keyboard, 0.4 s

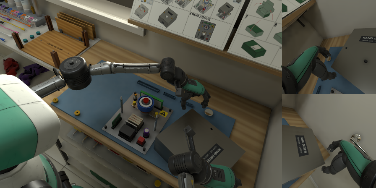R 257 659 227, 15 99 6, 99 -15 -8, 64, tips 15 7 124, 23 86 125, 7 86 125, -10 40 66, -21 39 60. L 241 661 532, 13 99 -9, -99 12 -12, 64, tips 15 -7 125, 24 -86 125, 7 -86 125, -10 -40 66, -22 -38 59. Base. Camera 811, 3 75 66, 100 -4 0

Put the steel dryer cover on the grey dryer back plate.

R> a1 f16 w2 L> f16 w3
